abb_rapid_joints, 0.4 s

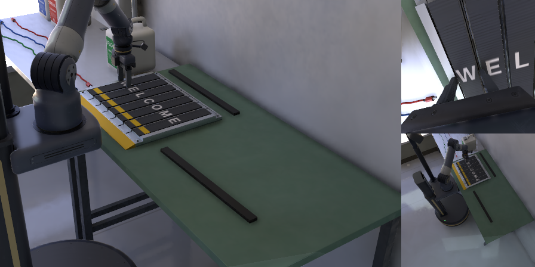R joints -38 56 78 0 46 39, 457 317 38, 0 0 -100, -1 -100 0, 54. Torso joints 556. Base. Camera -513 -1577 1026, 50 71 -50, 82 -57 2
MoveAbsJ [-38.4,56.4,77.7,0.4,45.9,38.9], vmax, fine, tool0;
g_MoveTo 54.4;
Set_torso [555.7];
Set_base [0.0,0.0,0.0];

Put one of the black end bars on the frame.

MoveAbsJ [-36.4,53.1,76.9,0.3,50.1,32.0], vmax, fine, tool0;
